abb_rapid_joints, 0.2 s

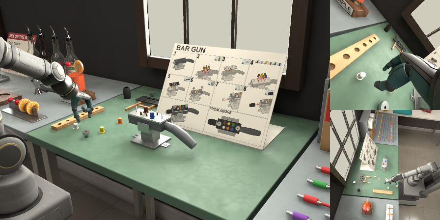R joints 6 -14 26 134 -16 24 33, 407 108 828, 0 0 -100, 100 0 0, 21, tips 13 16 104, 13 63 106, 6 37 62. Torso joints 365. Base. Camera -268 -822 1284, 72 59 -37, 62 -78 -5
MoveAbsJ [6.5,-14.1,25.7,134.3,-15.6,24.1,33.0], vmax, fine, tool0;
g_MoveTo 21.3;
Set_thumb [12.7,15.8,104.3];
Set_index [12.5,62.7,105.8];
Set_middle [5.7,36.8,61.9];
Set_torso [365.5];
Set_base [0.0,0.0,0.0];

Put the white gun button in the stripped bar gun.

MoveAbsJ [7.2,-15.2,32.8,134.8,-18.6,25.6,41.9], vmax, fine, tool0;
g_MoveTo 21.7;
Set_thumb [12.5,16.0,104.3];
Set_middle [5.7,36.8,62.0];
Set_base [0.2,-0.2,0.0];
